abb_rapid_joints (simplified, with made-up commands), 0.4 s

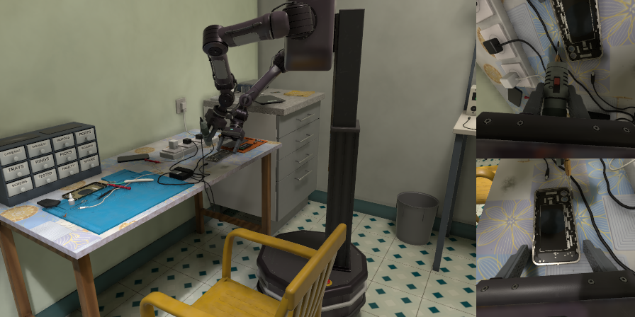R joints 35 43 -81 69 -24 17 -153, 450 -138 17, 19 69 -70, 96 -27 0, 86. L joints 81 1 -128 82 -47 -34 -138, 506 -12 118, 50 0 -87, -68 62 -39, 34. Torso joints 823. Base. Camera -81 1595 603, 25 -91 -33, -97 -26 -2
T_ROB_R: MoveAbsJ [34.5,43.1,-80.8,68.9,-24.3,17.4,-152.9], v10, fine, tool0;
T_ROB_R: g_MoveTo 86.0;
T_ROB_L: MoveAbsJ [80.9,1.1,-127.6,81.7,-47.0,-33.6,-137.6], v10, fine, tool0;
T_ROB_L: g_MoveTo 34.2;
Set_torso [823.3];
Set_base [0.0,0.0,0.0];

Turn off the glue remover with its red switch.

T_ROB_R: MoveAbsJ [34.6,43.6,-80.7,69.6,-24.5,17.2,-152.7], v20, fine, tool0;
T_ROB_L: MoveAbsJ [74.9,4.8,-124.2,89.1,-44.3,-53.0,-121.2], v100, fine, tool0;
T_ROB_L: g_MoveTo 0.0;
Set_torso [824.2];
